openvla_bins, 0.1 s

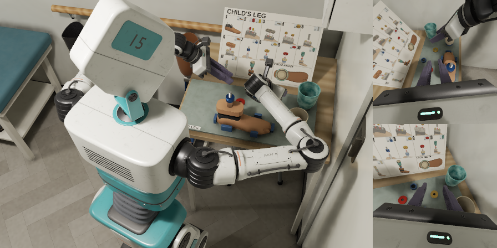R 352 -133 1480, 48 -2 88, 79 45 -42, 54. L 162 -177 1453, 76 40 51, 0 79 -61, 22. Base. Camera 1285, -7 -60 -80

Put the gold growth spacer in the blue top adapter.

133 137 143 129 135 138 107 128 128 147 127 135 131 44 128 128 128
